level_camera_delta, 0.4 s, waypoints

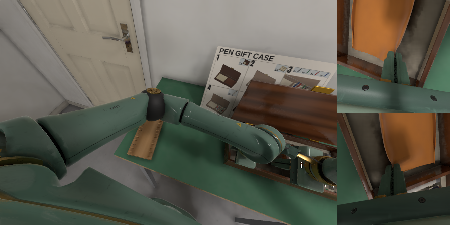R 391 471 135, -6 92 39, 32 -35 88, 2. L 273 473 181, 27 93 27, -31 35 -88, 2. Base. Head 23 52. Camera 507, 0 79 62, 100 0 0

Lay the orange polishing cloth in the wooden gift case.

R496507491499499499501 L497507491499499500502 B500500500 E499500
